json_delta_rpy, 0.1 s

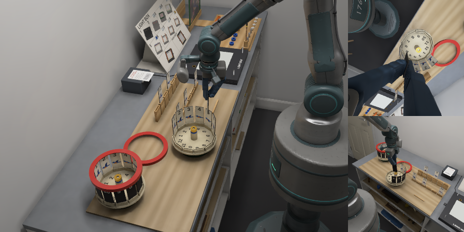R 412 -125 269, 4 -8 -100, 100 1 3, 2. Base. Camera 455 1032 1175, 6 -75 -65, -100 -2 -7

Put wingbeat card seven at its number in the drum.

{"arm": {"position": {"x": -3.6, "y": 11.2, "z": -6.1}, "rotation": {"roll": 0.1, "pitch": 0.0, "yaw": -4.1}, "grip": 0.00}}
